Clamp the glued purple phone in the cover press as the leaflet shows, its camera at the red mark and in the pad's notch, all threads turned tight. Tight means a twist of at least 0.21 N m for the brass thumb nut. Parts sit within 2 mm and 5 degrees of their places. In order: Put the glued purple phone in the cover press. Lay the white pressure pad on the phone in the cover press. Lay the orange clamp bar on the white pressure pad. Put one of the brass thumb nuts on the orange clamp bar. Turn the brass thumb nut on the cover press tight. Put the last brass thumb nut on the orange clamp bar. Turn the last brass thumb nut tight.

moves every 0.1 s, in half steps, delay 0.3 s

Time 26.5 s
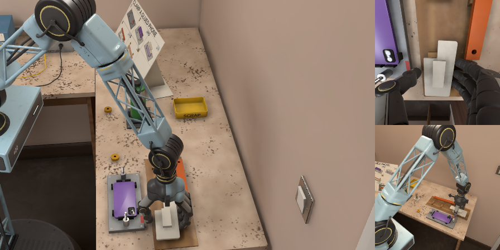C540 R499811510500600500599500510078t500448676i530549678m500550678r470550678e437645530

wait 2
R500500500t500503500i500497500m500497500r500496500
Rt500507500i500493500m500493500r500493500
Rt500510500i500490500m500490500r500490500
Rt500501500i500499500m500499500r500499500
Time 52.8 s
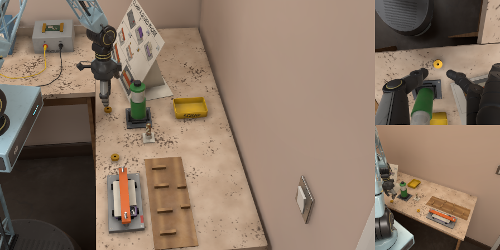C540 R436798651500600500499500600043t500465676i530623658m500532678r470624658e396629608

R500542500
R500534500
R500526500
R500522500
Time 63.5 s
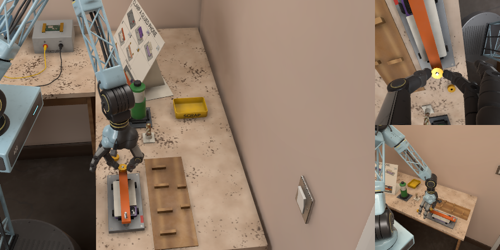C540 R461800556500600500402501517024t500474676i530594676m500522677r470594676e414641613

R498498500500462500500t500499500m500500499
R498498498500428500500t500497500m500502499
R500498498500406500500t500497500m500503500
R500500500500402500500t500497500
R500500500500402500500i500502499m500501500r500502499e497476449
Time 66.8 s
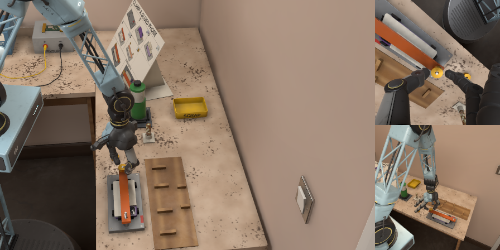C540 R461799556500600498424501565036t500469676i530623658m500528678r470624657e412626541

R500504498500432500500t500511500m500490500
R500504500500476500500t500502499i500501499m500497499
R498502502500500500500t500504498i500499501m500493497r500495504
R500502500500508500500t500507497i500494505m500487495r500493506
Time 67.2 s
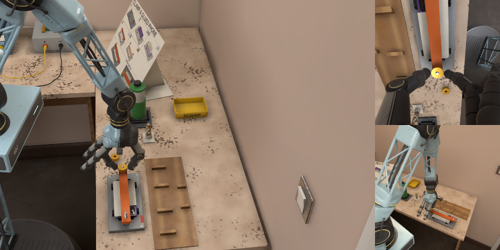C540 R461799556500600498402500482027t500473676i530623658m500524678r470624657e413628531

R500500500500514500500t500508497i500491507r500493506
R500500502500522500500t500509497i500491507m500487496r500492506
R500500500502554498500i500492506m500487496r500492506
R500500500502588498500t500509497i500492505r500492506
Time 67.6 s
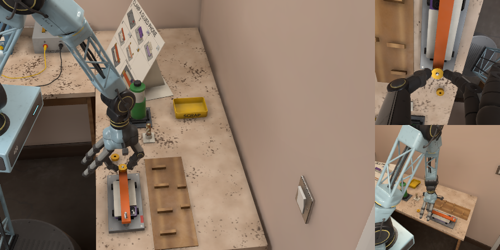C540 R461800556500600498402500479025t500474676i530622660m500523677r470621660e413628531

R500500502500606498500i500492505r500492505
R500500502500610498500i500493505r500492505
R500498500500612498500i500492505r500492505
R500498500502612498500i500495503r500492505
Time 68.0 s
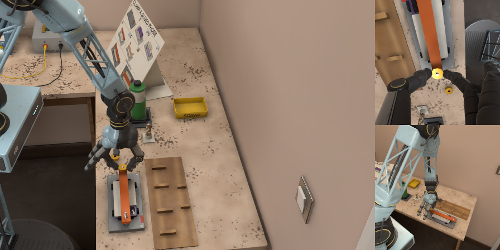C540 R461800556500600498402501518024t500475675i530611668m500522677r470612667e413627535

R500500500500614498500i500500499r500493504
R500500500500616498500i500501499r500496502e500496555
R500500500500616498500i500498501
R498500500499616496500i500495502r500498500
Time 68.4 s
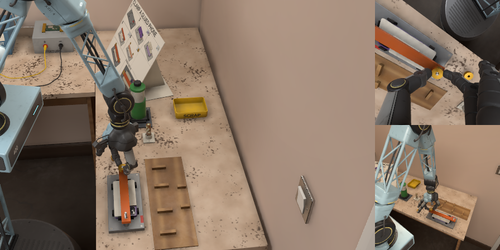C540 R461800556500600499455501589024t500475675i530601674m500522677r470602674e413625547

R498500500500618498500
R500500500500618498500i500497501r500497501
R500500500500618498500i500496502r500497501
R498500500500618498500
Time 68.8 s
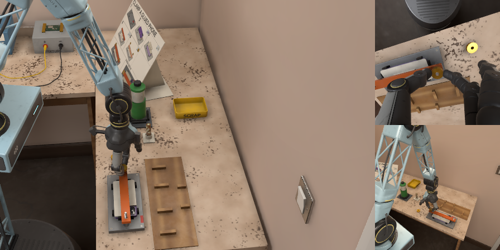C540 R461800556500600498529502596024t500475675i530601674m500522677r470598675e413625555

R498500500500616498500
R498500500500616498500
R498500500500618498500
R498500500502618498500e501508553
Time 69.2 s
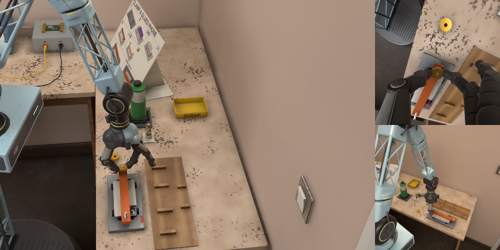C540 R461800556500600498592501538024t500475675i530596676m500522677r470595676e413625564

R500500500502616498500
R500500502500614498500
R498500500500612498500
R498500500500608498500
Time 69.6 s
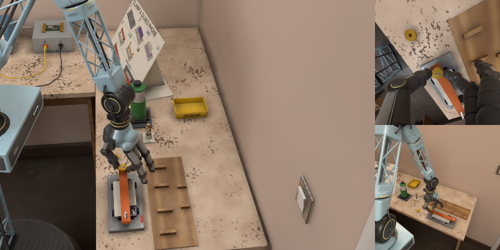C540 R461800556500600498589499454024t500475675i530595677m500523678r470594676e413626574

R500500500500606498500
R500500502500606498500
R500500502500606498500
R498500500500604498500
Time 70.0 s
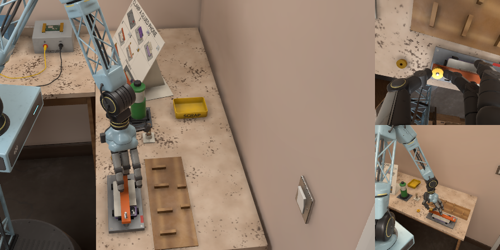C540 R461800556500600498516498401024t500475675i530595677m500523678r470594676e413630588

R500500500500604498500
R500502500502602498500e503528561
R500500500502598498500
R500500500500596498500
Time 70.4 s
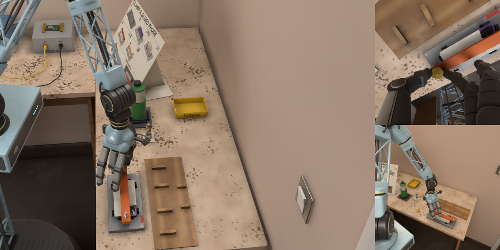C540 R461800556500600498450498414024t500475675i530595677m500523678r470594676e413633597

R500502500500596500500
R500500500500592498500
R500500500500562498500
R500500500500526500500
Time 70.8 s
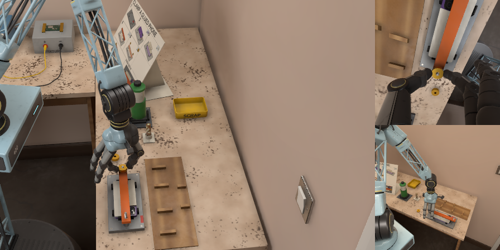C540 R461800556500600498404500470024t500475675i530595677m500523678r470594676e413639609

hold
hold
R498498500t500507498m500488496
R500496500t500503499m500495498
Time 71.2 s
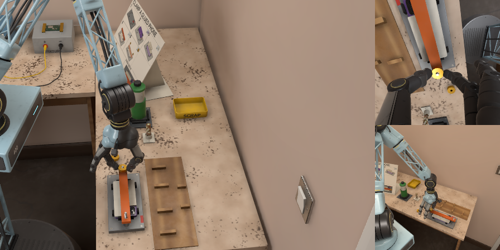C540 R461800556500600498401500517024t500475675i530595677m500523678r470594676e414643617

R500496500500498500500t500500499m500501500
R500494500500490500500t500499500
R498496500500456500500m500501500
R498498500500422500500t500499500e495472458
